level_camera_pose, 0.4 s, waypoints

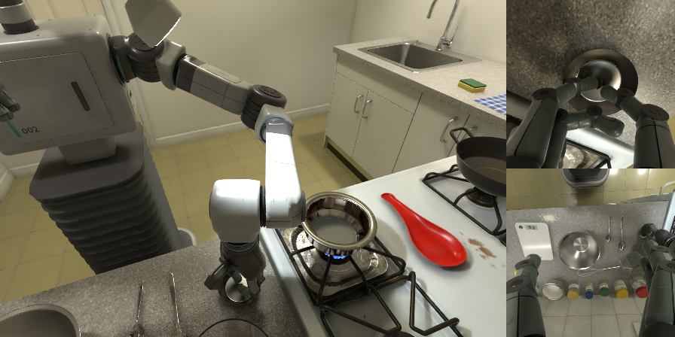R -357 118 250, 0 100 0, 94 0 33, 126, tips 0 -75 146, 12 74 147, -12 74 147. L -37 523 270, 0 100 0, -75 0 66, 0, tips 0 21 141, 12 1 141, -12 22 98. Camera 535, -3 63 78, 100 4 0
R411530313500600500594500533126t500500500i500500500m500500500 L491631317500600500425500566000t500500500i500500500m500500500

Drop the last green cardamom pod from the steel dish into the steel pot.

R411529313
